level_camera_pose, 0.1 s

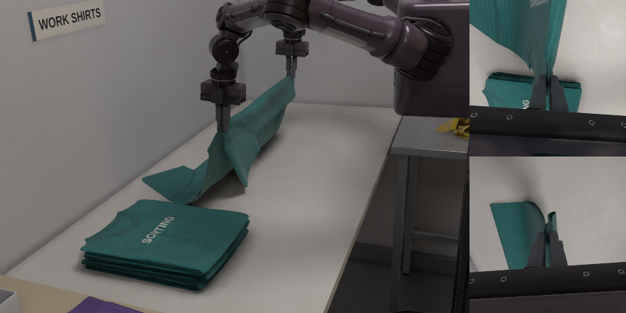R 181 446 1923, -6 100 3, 92 7 -38, 6. L -56 444 1349, -7 100 3, 92 8 -38, 5. Base. Camera 687, -2 37 93, 100 6 0
R545611731494600503592507462006 L486611587493600503592508462005 B500500500

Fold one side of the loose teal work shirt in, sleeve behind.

R544610731492600503592508462007 L485610588492600503592509462000
